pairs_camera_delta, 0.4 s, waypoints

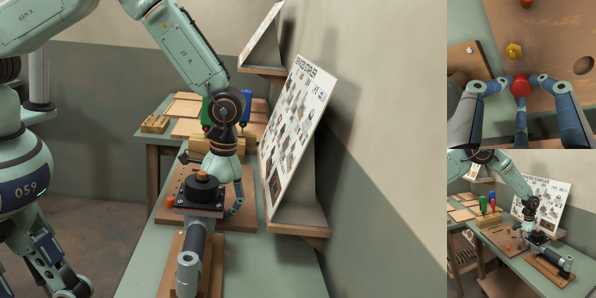R -14 143 799, -9 92 37, 69 -21 69, 30, tips 0 -24 146, 19 11 146, -21 11 146. Base. Camera 466, 8 -93 -37

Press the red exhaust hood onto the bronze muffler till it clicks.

position x=+1 y=-9 z=-4 rotation rx=-0.1 ry=-0.6 rz=-0.6 grip=-15 thumb thumb_x=+0 thumb_y=+20 thumb_z=-9 index index_x=-25 index_y=-14 index_z=-15 middle middle_x=+26 middle_y=-15 middle_z=-15 | base forward=-1 left=+0 turn_left=+0.0
